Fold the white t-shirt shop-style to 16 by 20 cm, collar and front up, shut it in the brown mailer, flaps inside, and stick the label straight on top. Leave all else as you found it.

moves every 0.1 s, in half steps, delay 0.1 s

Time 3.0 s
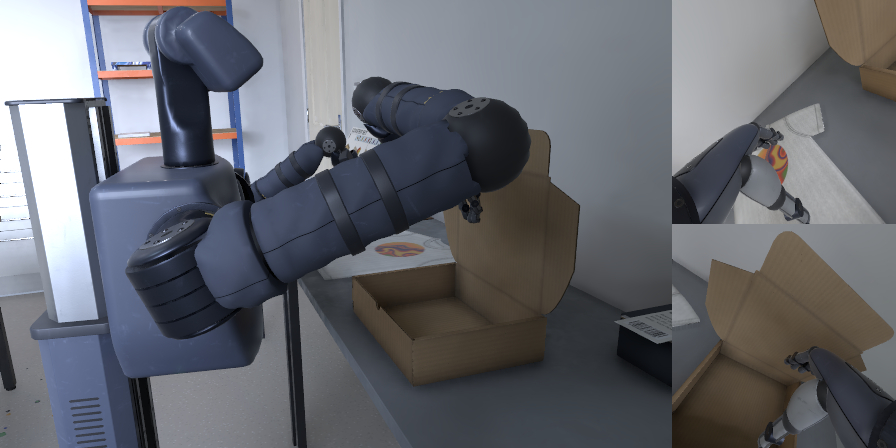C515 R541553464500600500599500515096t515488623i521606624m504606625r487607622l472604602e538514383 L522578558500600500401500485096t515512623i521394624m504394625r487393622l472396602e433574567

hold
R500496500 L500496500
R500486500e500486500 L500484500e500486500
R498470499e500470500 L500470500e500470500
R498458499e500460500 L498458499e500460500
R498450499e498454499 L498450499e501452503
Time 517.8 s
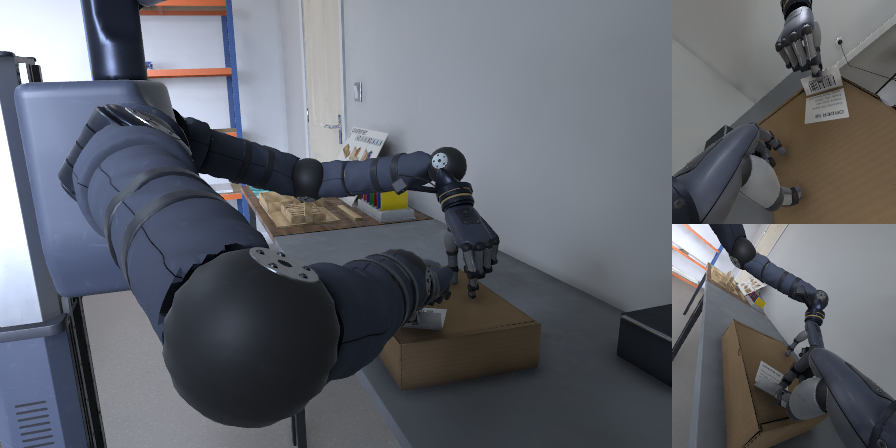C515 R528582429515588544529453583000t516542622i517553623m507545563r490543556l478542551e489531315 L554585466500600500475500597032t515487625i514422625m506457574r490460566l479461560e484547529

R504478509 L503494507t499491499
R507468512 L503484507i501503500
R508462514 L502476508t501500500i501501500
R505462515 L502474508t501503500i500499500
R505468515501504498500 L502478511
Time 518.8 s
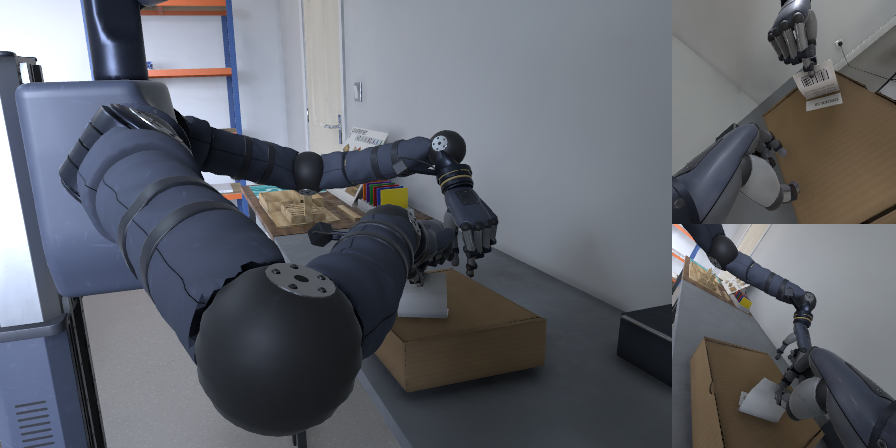C515 R531569437524586545538449577000t516542622i517553623m507545563r490543556l478542551e492538318 L555577473500600499475501597025t515481624i515425625m506457574r490460566l479461560e483543533

R504486517509520494500e503540518 L499492523
R504488517507520493500e504540519 L499490523
R504488517507522493500e506546525 L500490526
R504488517509522494500 L500492526
R503488518509522494500 L498492525
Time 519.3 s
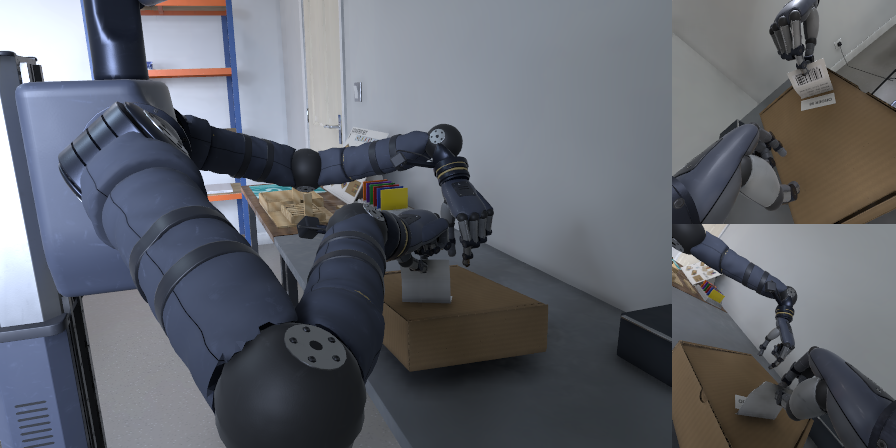C515 R532565441538580545549441564000t515542622i517553623m507545563r490543556l478542551e493550325 L555575480500600499475500597025t515481624i515425625m506457574r490460566l479461560e481542536

R503488518507522493500 L498490525
R503490518507520493500 L498492522
R504496519507520493500 L498494518
R504502519507522493500 L499496513
R503504518506522494500 L499496513
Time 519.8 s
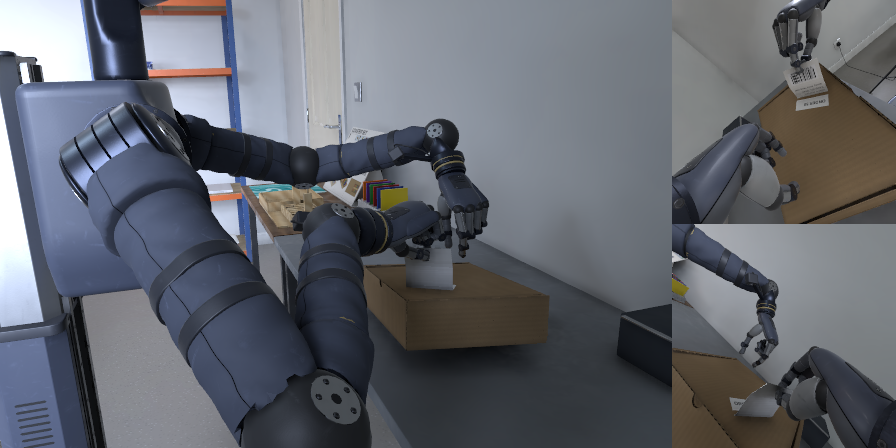C515 R534563446552574542556433548000t515542622i517553623m507545563r490543556l478542551e494566337 L554573486500600499475501597025t515481624i515425625m506457574r490460566l479461560e480541539

R502502520506522494500 L499498513
R502502523507522493500 L500498512
R503504521509520494500e490542557 L498496511
R504504519509520494500e490538553 L498496511
R503504521507522493500e488538556 L498496511
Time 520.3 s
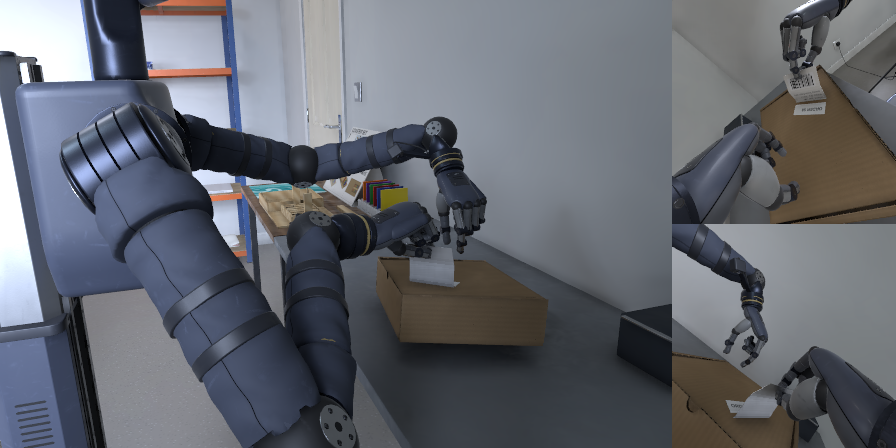C515 R536563451564568535561427531000t515542622i517553623m507545563r490543556l478542551e491579352 L554572489500600499475501597025t515481624i515425625m506457574r490460566l479461560e479541540

R503504521507522493500 L499496513
R505502522507522493500 L499498513
R503504521506520494500t503508498 L498498511
R503504521508520495500 L498496511
R503504521509522494500 L498496511
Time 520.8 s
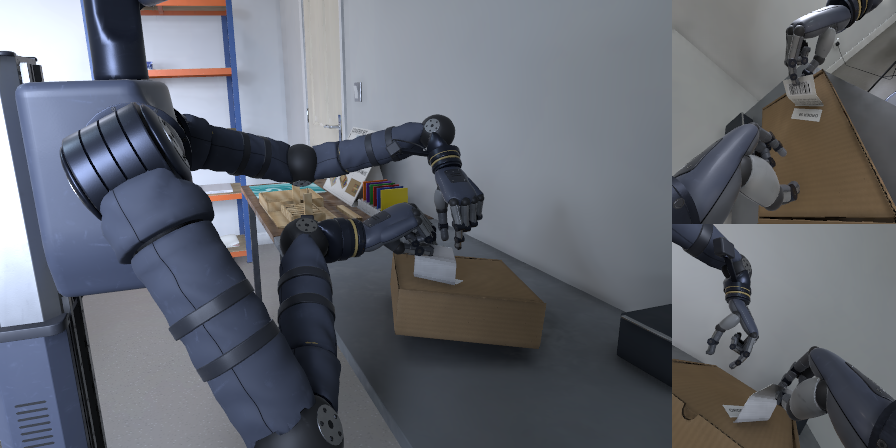C515 R537564457574562526561422514000t514542623i517553623m507545563r490543556l478542551e487587368 L554571493500600499475500597025t515481624i515425625m506457574r490460566l479461560e478540541

R503502521507520493500 L498498511
R502502515505516496500t504509497i501491497 L499498509
R502502508502510497500 L500498504
R501500503
hold
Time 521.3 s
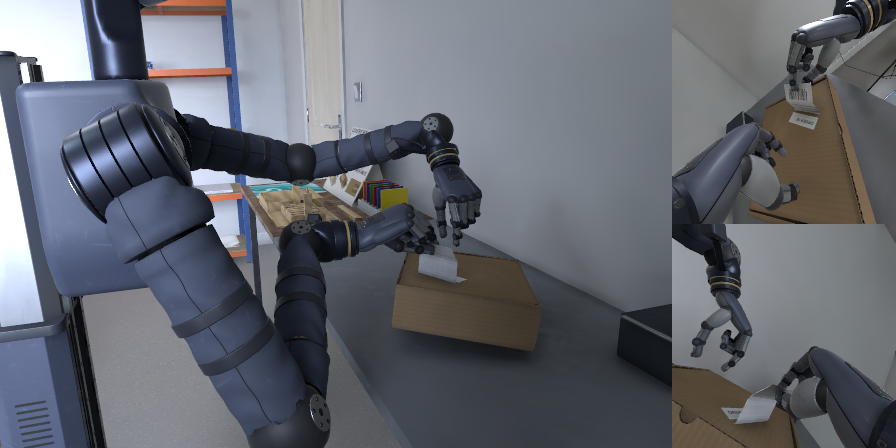C515 R538565461580558518558419501000t514542623i517553624m507545563r490543556l478542551e484590377 L553570495500600499475501597025t515481624i515425625m506457574r490460566l479461560e478540542

L500500500
hold
Rt505510496
hold
R498498499
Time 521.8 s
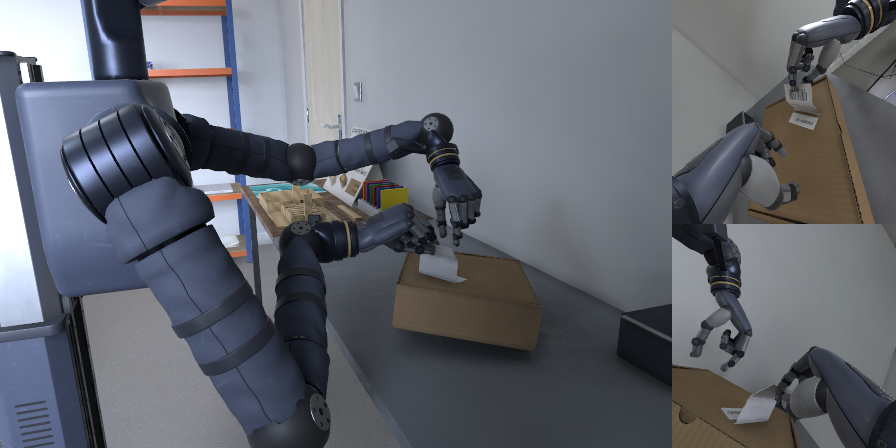C515 R538565461580558518558419502000t515542623i517553624m507545563r490543556l478542551e484590377 L554570495500600499475500597025t515481624i515425625m506457574r490460566l479461560e478540542

hold
hold
hold
R500500496500496500500
R498500492499490502500
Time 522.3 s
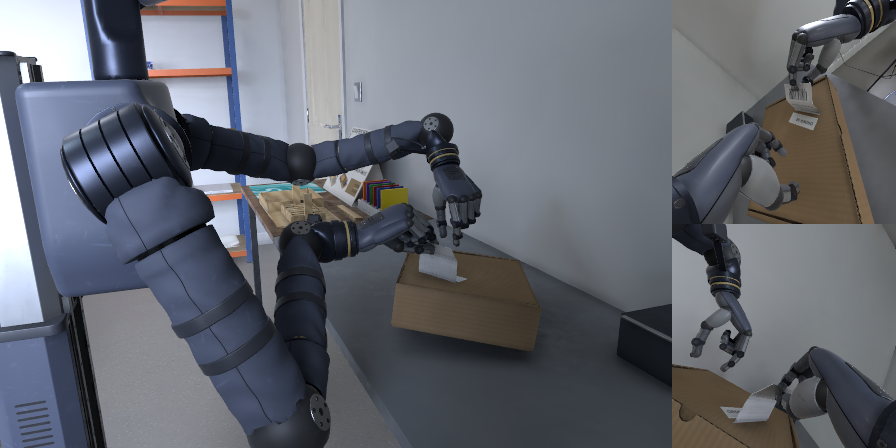C515 R538565461580558518558419502000t515542623i517553624m507545563r490543556l478542551e485590376 L554571495500600499475500597025t515481624i515425625m506457574r490460566l479461560e478540542

R497500486496484502500
R496500483495480504500e516482449
R498500485495480504500
R498500485495480504500
R498500485495478504500
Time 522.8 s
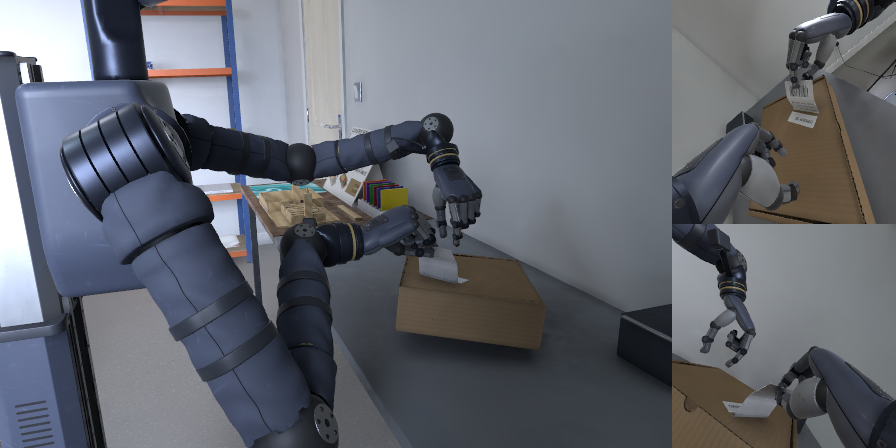C515 R538565457574561528559421515000t515542623i517553624m507545563r490543556l478542551e488585363 L554571495500600499475500597025t515481624i515425625m506457574r490460566l479461560e478540542

R496500483493478503500
R496500483493480503500
R498500485495480504500
R498500485495478504500
R498502485495478504500
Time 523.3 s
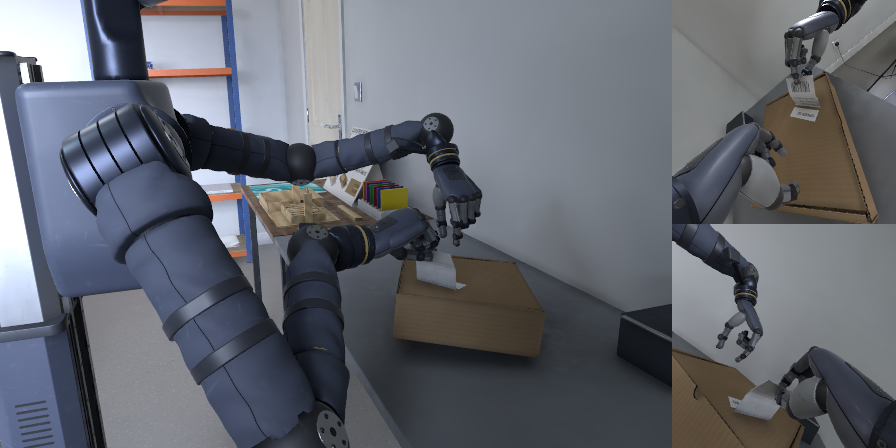C515 R537566454565565539558424531000t515542623i517553624m507545563r490543556l478542551e491577348 L554571495500600499475500597025t515481624i515425625m506457574r490460566l479461560e478540542

R498500485495480504500
R498500485495480504500e512450451
R498500485495478504500
R500500486495478504500
R498502485495480504500
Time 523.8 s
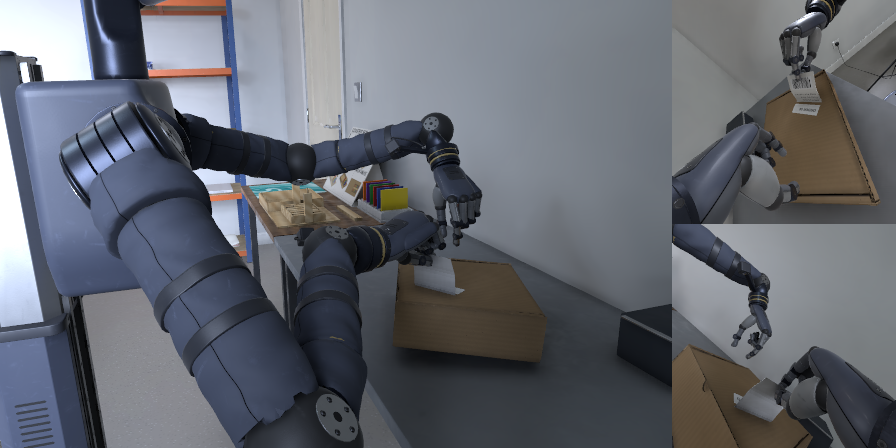C515 R536567450554570547552428546000t516542623i517553624m507545563r490543556l478542551e493564334 L554571495500600499475500597025t515481624i515425625m506457574r490460566l479461560e478540542

R498504485493480503500
R498506485493478503500
R499504483495478504500
R499504483495478504500
R498504485495478504500
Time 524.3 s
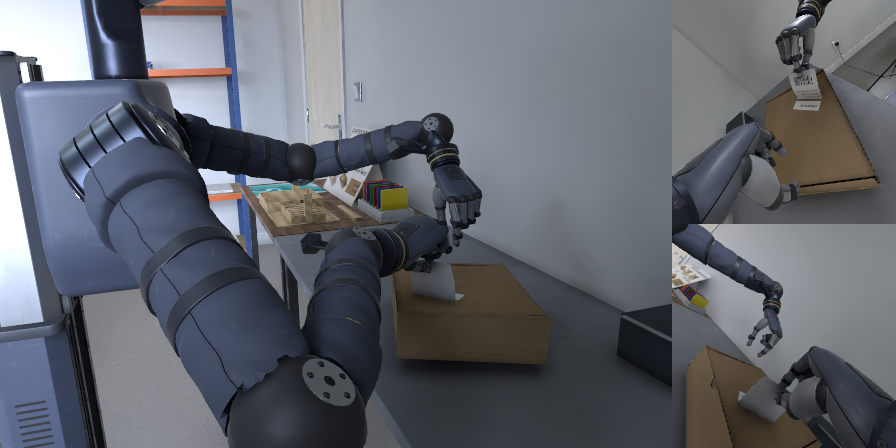C515 R535568446541574553544433560000t516542623i517553624m507545563r490543556l478542551e493551325 L554571495500600499475500597025t515481624i515425625m506457574r490460566l479461560e478540542

R498504485494480506500
R497506482494480506500
R497506482495478504500
R498504485495478504500
R498504485495478504500
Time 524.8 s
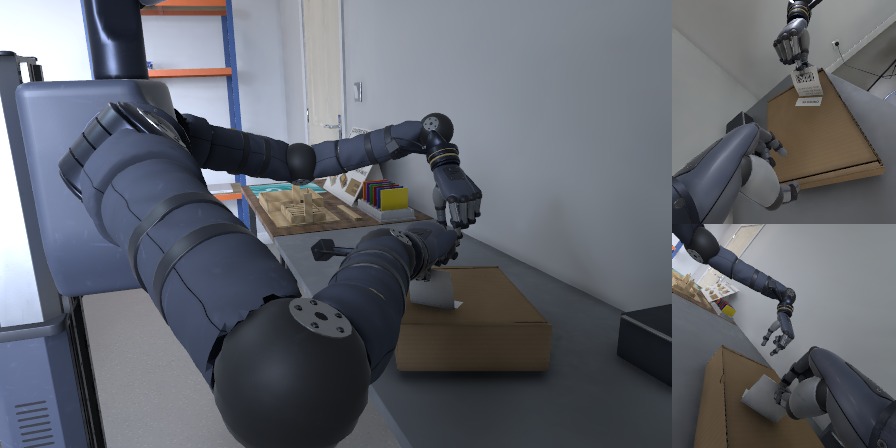C515 R534570441527579556533438571000t517542623i517553624m507545563r490543556l478542551e494537320 L554571495500600499475500597025t515481624i515425625m506457574r490460566l479461560e478540542

R498504485495480504500
R499504487495484504500
R499502490496488502500
R502500494497492501500
hold
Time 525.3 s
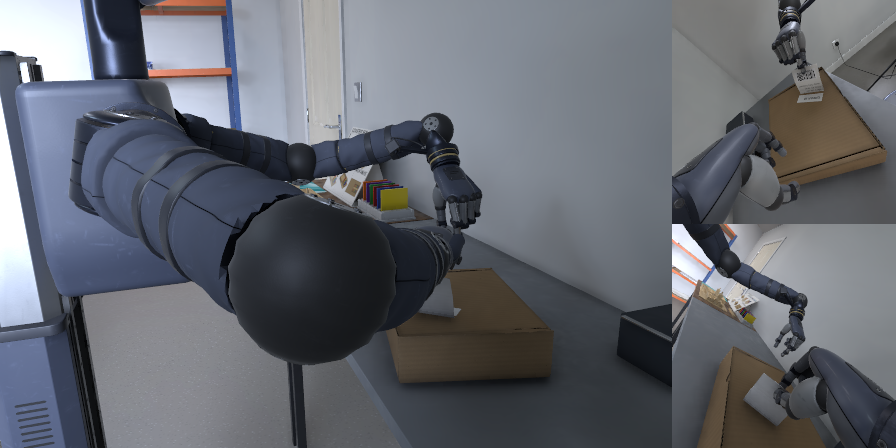C515 R533571438516581556523442578000t517542623i517553624m507545563r490543556l478542551e498522320 L554571495500600499475500597025t515481624i515425625m506457574r490460566l479461560e478540542

hold
hold
hold
L495500490496502500500t500498500i500503500
Rt501509497i502491496 L490502479492504497500t501492499i501508499m500500498r500499498l500500498
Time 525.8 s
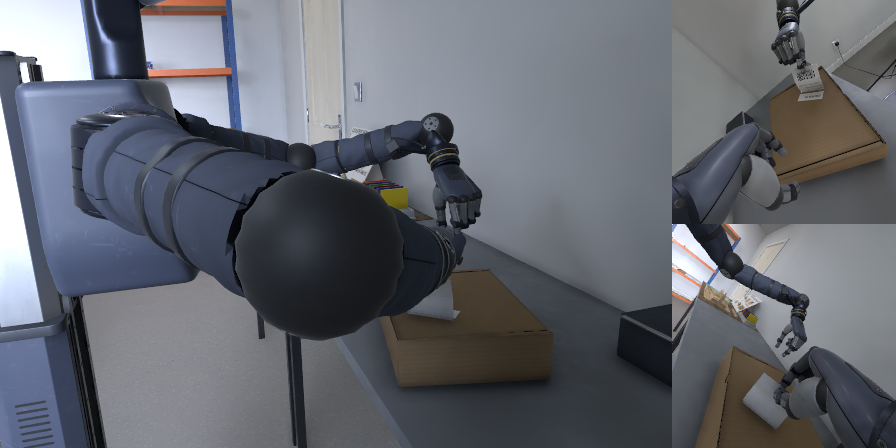C515 R533571438516582556523442578000t517542623i517553624m507545563r490543556l478542551e498522320 L553571494500600498475502597025t515481624i515425625m506457574r490460566l479461560e478540542

L488504471488504497500t500499500i500502500m500499500r499500500l501500500
L485506464485504498500t500493500i500507499m500500499r500500499l500500499e491518504
L481508459483506496500t499500501i499502500m500500501r500500501l500500501
L482508460483506496500t500497500i500504500
L484508459483506496500t500497500i500503500
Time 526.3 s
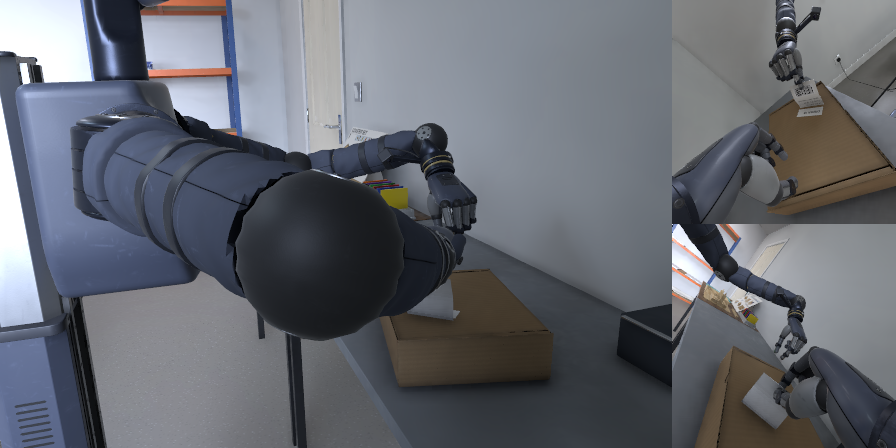C515 R533571438516582556522442578000t517542623i517553624m507545563r490543556l478542551e498522320 L549572484502599485480516597015t515475624i515432625m507457573r490460566l479461559e475546542

L484506459482506498500t500495499i500504499r500500499l500500499
L484506459482506498500t500499500i500502500r499500500l501500500
L482510460483506496500t500497501i500502501r500500501
L485516464483504496500t500498501i500502501r500500501l500500501
L486522465485504498500t500496500i500504500
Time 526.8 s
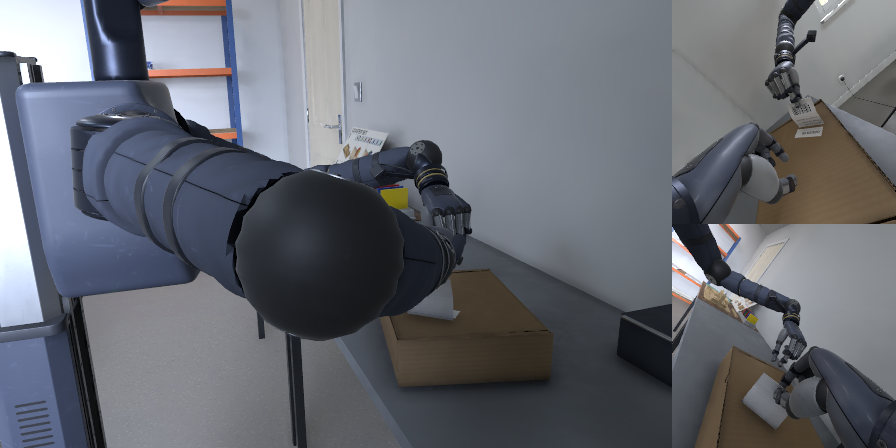C515 R533571438516582556523442578000t517542623i517553624m507545563r490543556l478542551e498522320 L545575472504595469486532594009t515470625i515436626m507457574r490460566l479461560e472554540

L486528465488506497500t500495500i501506500
L486528465488506497500t500495500i501505500
L489522472489504498500t500495500i501505500
L491514480492502497500t499495500i500506500
Rt499509497i501490496 L495508490t499495500i500505500
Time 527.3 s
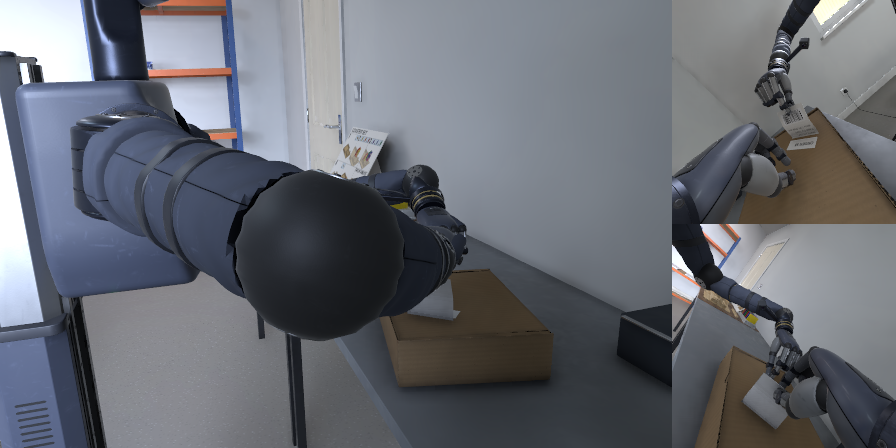C515 R533571438516582556523442578000t517542623i517553624m507545563r490543556l478542551e498522320 L542581463505591459491541591000t515463625i516444626m507457574r490460566l478461560e470561536

L499502497497500501500t500495500i501505500
L500500500t501497499i501504499
L499500502500500500500t501491497i502511497m500500499r500500498l500500498
Lt502483493i503517493m500500497r500500497l501500497
L500502500t501491498i501506498r500500497
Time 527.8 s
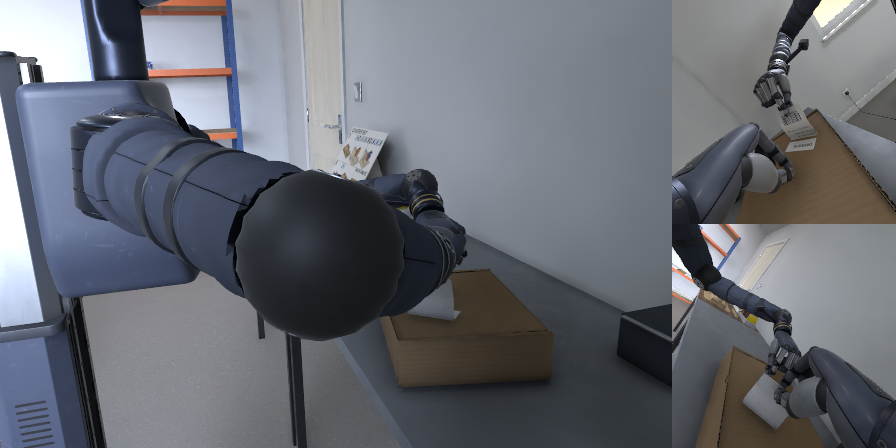C515 R533571438516582556523442578000t517542623i517553624m507545563r490543556l478542551e498522320 L541582463505591458491542590000t515460624i517450625m507456573r490460565l479461558e470562536

L500506500t501494499i501503499m500500497r500500497l501499497
L498508499m500500497r500500497
L500508500t501495498r500499498
L500508500l500500499
L500508500
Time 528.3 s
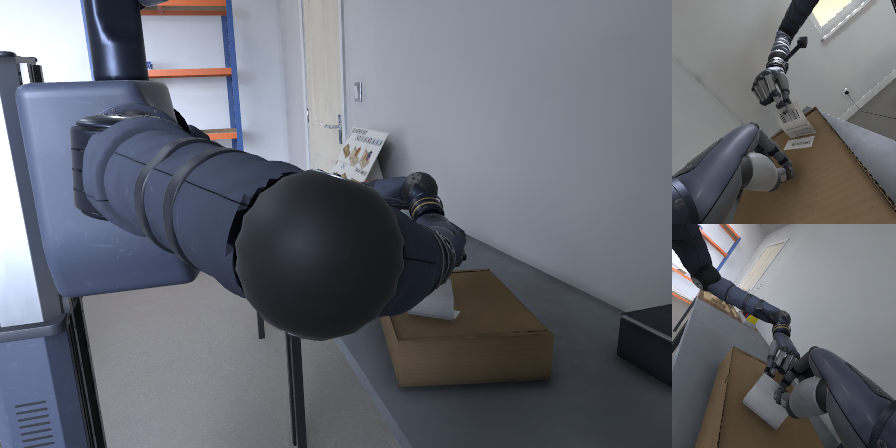C515 R533571438516582556523442578000t517542623i517553624m507545563r490543556l478542551e498522320 L541584463504591458491542590000t515459624i517448626m507456568r490459561l479460555e469563536

L500508500t501496498i501504498
L499508502
L497508501
L498510499t500497499i500504499
L500512500t501495498i501507498
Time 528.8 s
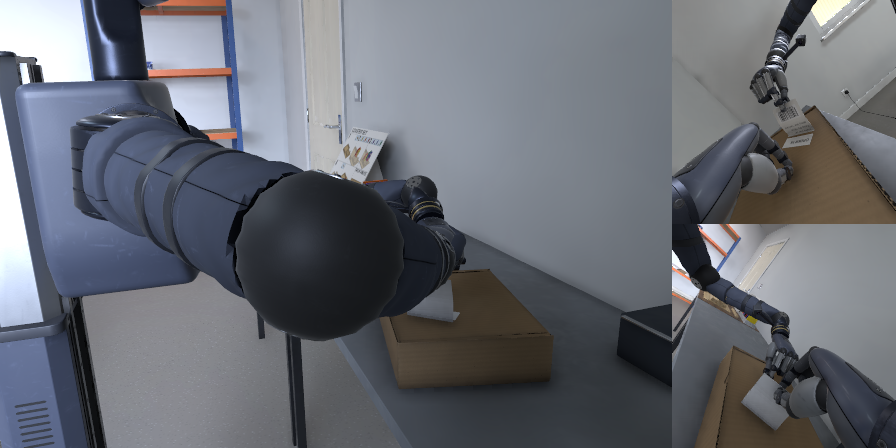C515 R533571438516582555523442578000t516541623i517553624m507545563r490543556l478542551e498522320 L541585463505591458491542590000t515457623i517447626m507456568r490459561l479460555e469563536

L500514500t501488495i502516494r500500499
L498516499t502481491i504524489m500499498r500499498l500499499
R500500500 L501500498t502483492i504523489m500500497r500499497l500499498
Rt500511496 L501498498m500500497l500499498
Lt503485492i505521490m500500497r499499498l500499498
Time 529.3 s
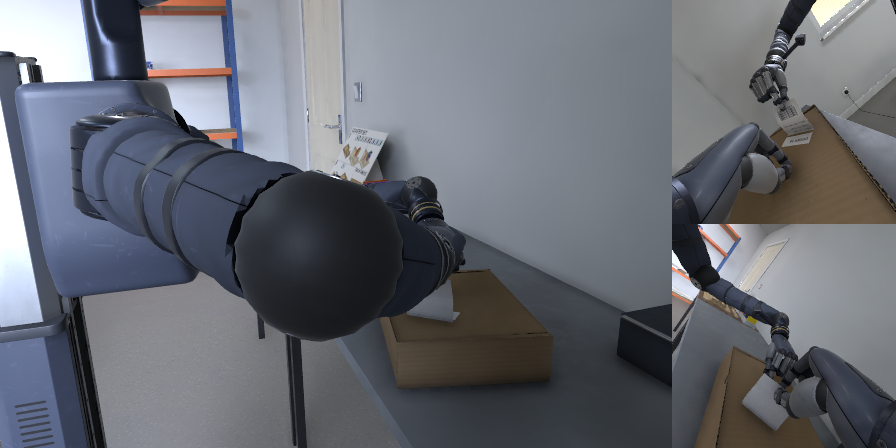C515 R533571438516582556522442578000t516542623i517553624m507545563r490543556l478542551e498522320 L542585463505591458491542590000t513455622i516448626m507456566r490458558l478459553e469563535

Lt503485491r499499498l500499498
R500498500 Li505519490m500499498
Lt504485492i506518491r500499499
L498500499t503490495i505512495m500499498r500499498l500500499
L498502499t502499498i503503499m500499497r500499498l500499498
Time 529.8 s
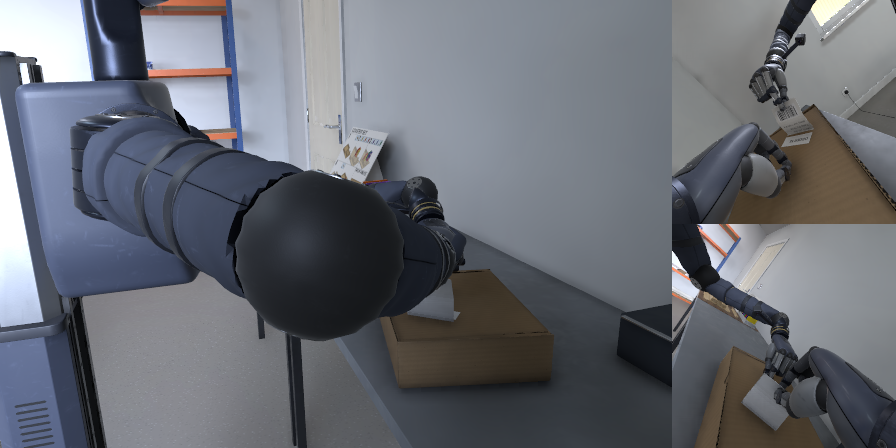C515 R533571438516582556523442578000t516542623i517553624m507545563r490543556l478542551e498522320 L541585463505591458491542590000t514456621i518449625m507455563r490457556l478458551e469564535

L498504499t500511502i500494503m500502511r500503510l501503509
L500504500t499513502m500502513
Lt500512503
Li499500500
Lt500510503i499502500
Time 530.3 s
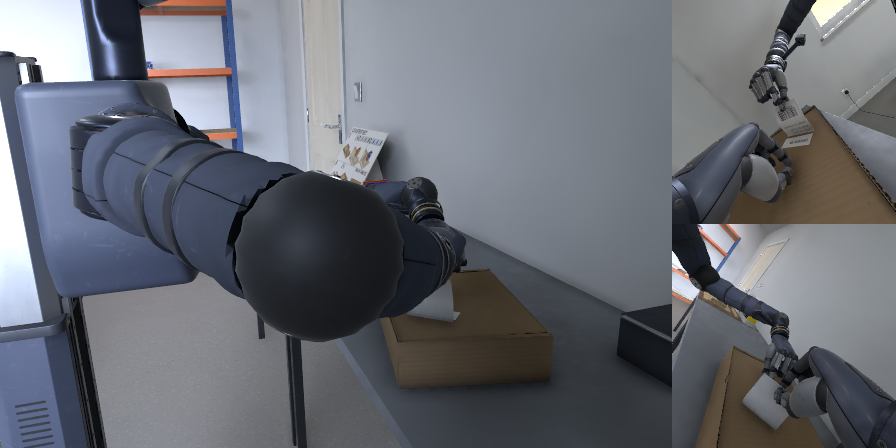C515 R533572438516582556523442578000t516542623i517553624m507545563r490543556l478542551e498522320 L541585463505590458491543590000t514460620i518443627m507457574r490460566l479461560e469564535

Lt500509503i499503499
Rt499512495i502487494 Lt501507502i501507497
R500496500t500517493i504482492 Lt501498500i502515494m500500497r500500497l500500498
R500494500t500518492i504482491 Lt502490496i504521490l501500497
R500492500 Lm500500497r500500497
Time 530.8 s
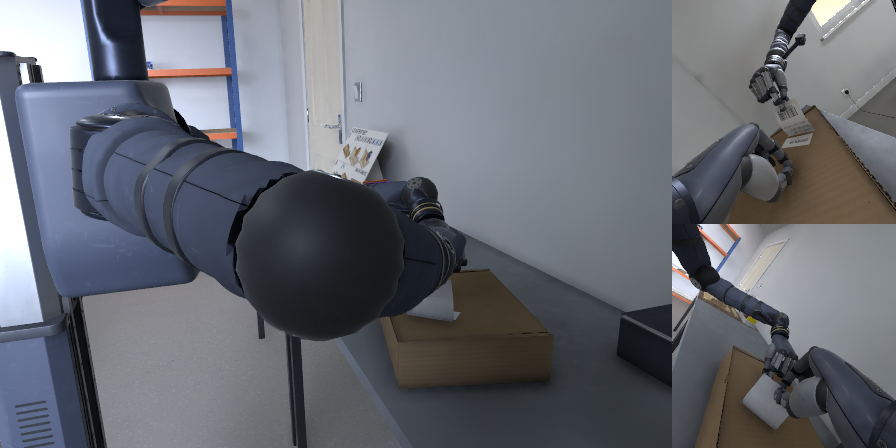C515 R534571438516582556523442578000t516542623i517552624m507545563r490543556l478542551e499521320 L542585463505591458491543590000t514459620i517451624m507456572r490460564l479461558e469564535

R500490500t500519492i504482491 Lt502494498i503514493m500500497r500500497l501499497
R499490502 Lt501503501i502505498m500500497r500500497
R499490502 Lt501511503i501498501m500500497r500500497l500500498
R499490502 Li501498501m500500497r500499497l500500498
R500494500 Lt501502501i501505498r500499499l500499498
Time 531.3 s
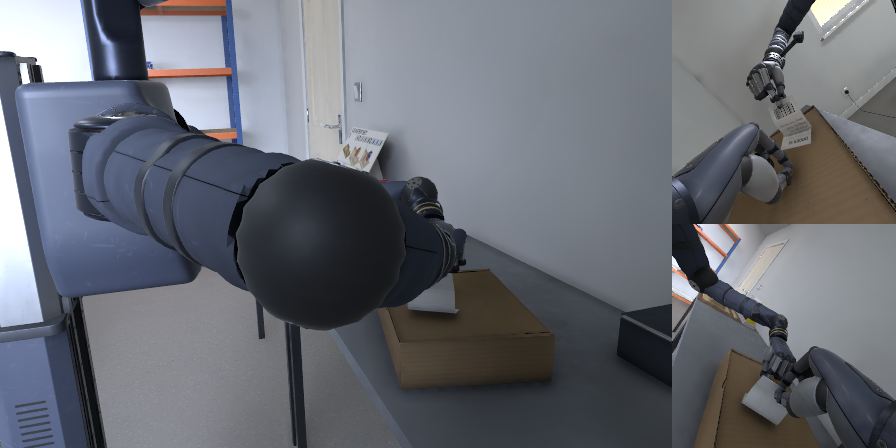C515 R533569438516581556522442578000t516543623i517552624m507545563r490543556l478542551e499520320 L541585463505591458491542590000t514462620i518449625m507456567r490460559l479460554e469564535

R500496500 Lt502493498i502515493m500499498r500498499
R500496500 Lt502489496i503517491m500499498r500499499l500499499
R500496500 Lm500499498r500499498l500499499
R500496500 Lt502498500i503508497m500500497r500499497l500499498
R502494501 Lt501507502i501499501m500500497
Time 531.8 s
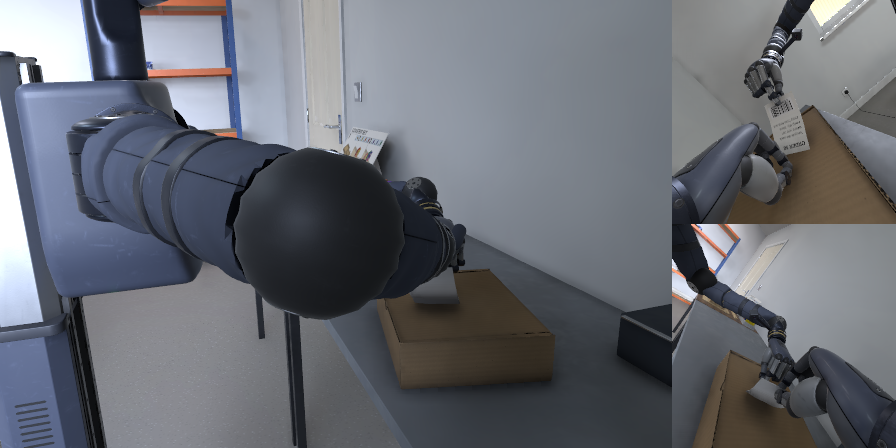C515 R533567438516582556522442578000t515543623i517552624m507545563r490543556l478542551e499518320 L541586463505591458491542590000t514460619i518452624m507455564r490458557l478458552e469564535

R502494501 Lt501510503i500496502m500500499
R502494501 Lt501507502i499499500m500500502r500500502l501501501
R500494500 Lt501498500i501509496m500501504r500501503l501501502
R500494500 Lt502490497i503518491m500500502r500500502
R502494501 Li502515492m500500499r499499499l500499500
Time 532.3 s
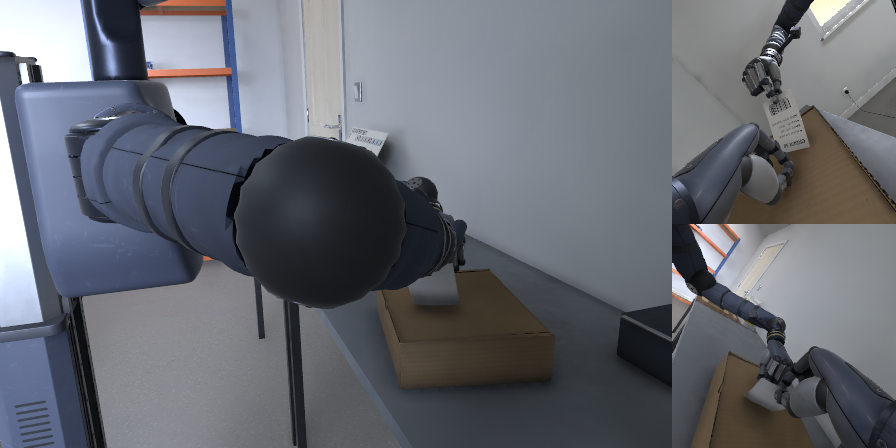C515 R534566438516582556522442578000t515543623i517552624m507545563r490543556l478542551e499517320 L541586463505591458491542590000t514461619i518453624m507456565r490458558l479459553e469564535

R502494501 Lt502494498i502512494m500499497r499499498l500499498
R500494500 Lt502502501i502502499r500499498
R500494500 Lt501510503i501495503m500499498r500499498l500499498
R502496501 L500504500i501495502m500500501r500500501l500500501
R502496501 Lt501503501i501504498m500501503r500501503l501501502
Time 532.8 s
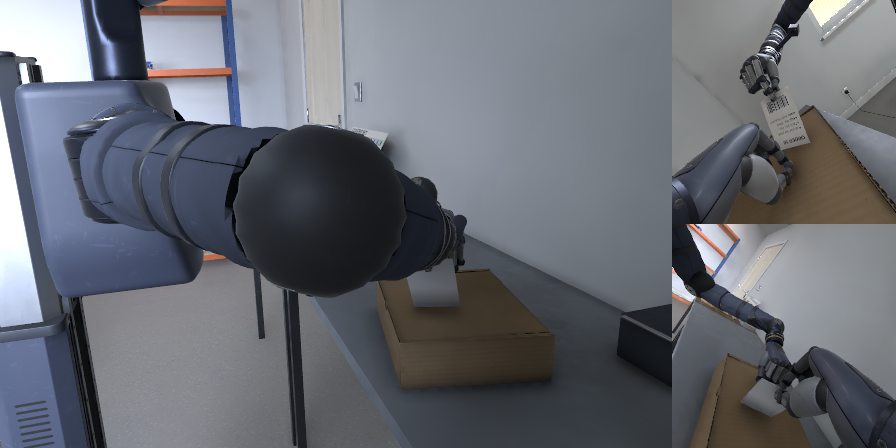C515 R534564438516582556522442578000t515543623i517552624m507545563r490543556l478542551e499515320 L541585463505591458491542590000t514462620i518449626m507455562r490457556l478458551e469564535

Lt502493498i502516492r500501502
Lt502487496i503517491m500500501
Lt502490497i504513493m500499498r500499498l500499499
Lt502500500i503503498m500500497l500500498
Lt501509503i501496502m500500497r500499498l500500498
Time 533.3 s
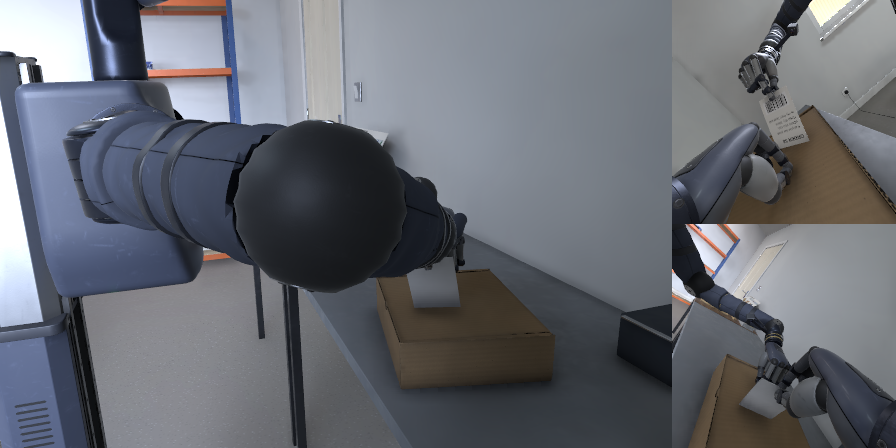C515 R534564438516582556522442578000t515543623i517552624m507545563r490543556l478542551e499515320 L541586463505591458491542590000t513460619i517452624m507455563r490457557l478458551e469564535

Lm500500501r499500500l500501500
Lt501507502i500500501m500500503r500501502l500501502
R500498500t501515494i503484493 Lt502497499i502511495m500501504r500501503l501501503
R501492503t501513495i503486494 Lt502488496i503519490m500500502r500501501l501500501
R501486503t501512495i503487494 Lt503488496i502517491m500500499r500500499
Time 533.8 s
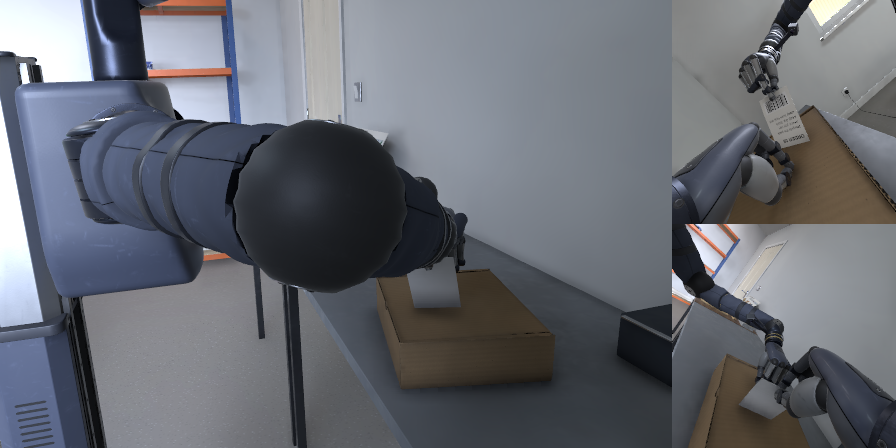C515 R534563438516582556523442578000t516542623i518552624m507545563r490543556l478542551e499514320 L541586463505591458491542590000t514460619i520454624m507456566r490458559l479460553e469564535

R501484503t500511496i501489495 Lt502493498i501512494m500500497r500499497l500499498
R501484503 Lt502502501i502503499m500500497
R502486501t500510496i499490496 Lt502509503i501496502m500499497r500499498l500499498
R502486501t501510496 Lm500500501r500500501l500500501
R501486503i501491496 Lt502505502i501501500m500501504r500501503l501501502
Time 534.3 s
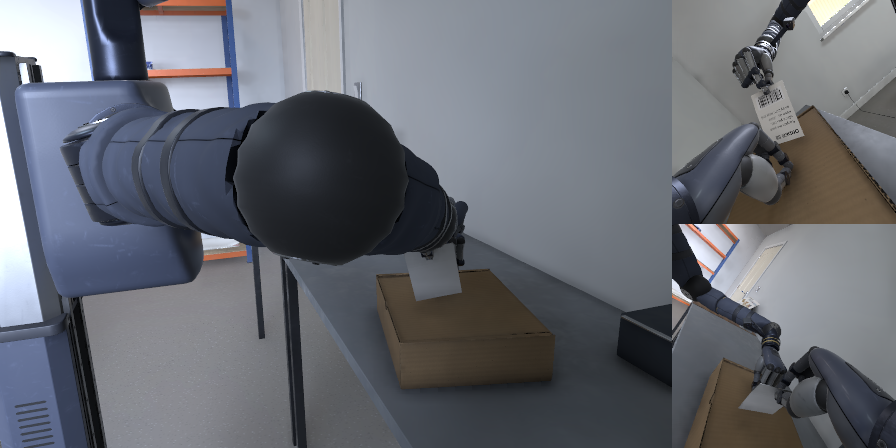C515 R534559439516582556523442578000t515542623i517552624m507545563r490543556l478542551e499510321 L541585463505591458491542590000t513461619i518449625m507455562r490457556l478458551e469564535

R501488503t502510496 Lt502495499i502512495l501501503
Lt503489496i503519490m500500501r500500501l500500501
Ri501491496 Lt503489496i502516491m500499498r500500498l500499499
Lt503494497i501511494m500500497r500499497l500499498
Lt503503501i502502500m500500497l500499498
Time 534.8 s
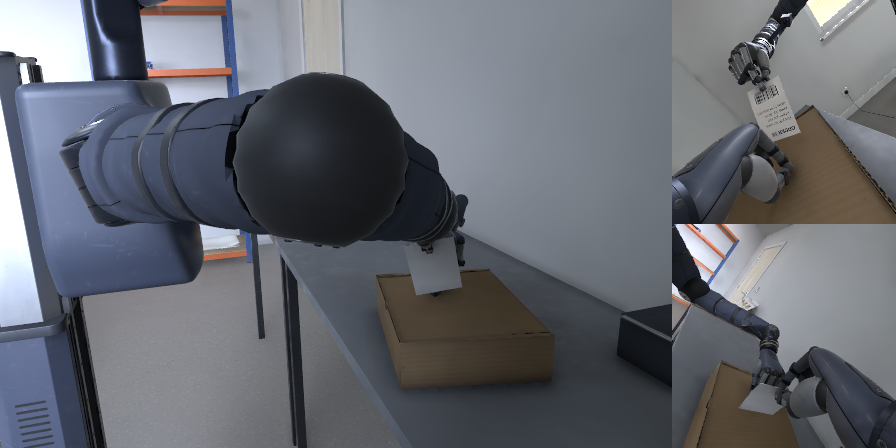C515 R534557439516582556522442578000t515542623i517552624m507545563r490543556l478542551e499509321 L541586463505591458491542590000t511459619i518454623m507455564r490457557l478459552e469564535

Lt503509503i502495503m500499498r500499498l500499498
Rt503509497 Lt503509503i502495502m500500501r500500501l501500501
Lt502505502i501501500m500501504r500501503l501501503
Lt502499500i501507497m500501504r500501502l500501501
R499500502500504500500 L498500506502500501500t502500501i501505498m500500504r500501502l501500501
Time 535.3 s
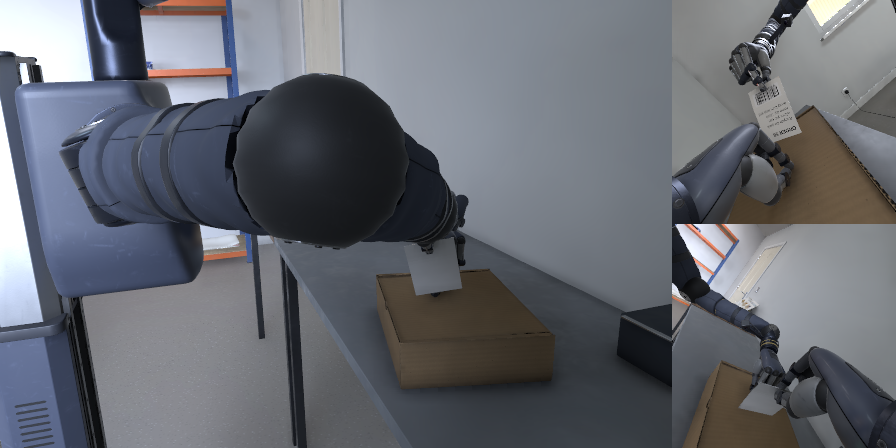C515 R534557439516582556522442578000t515542623i517552624m507545563r490543556l478542551e499509321 L541586463505591458491542590000t512461619i520453625m507456566r490458558l478459553e469564535

R499500502502506501500 L500492512504502500500t501505502i499495501m500500505r499500503l500501502
R498500503503510499500 L503482518507502500500t501509503i498485503m500500506r500502506l501502506
R501498503504514498500 L504476524507500500500t501510503i498483503m500500506r500500504l500501503
R500498500503516499500 L503474525509500501500i498487501r500500502l500500502
R502496501504518500500 L503474525509502501500i498495500r500500502l500500502
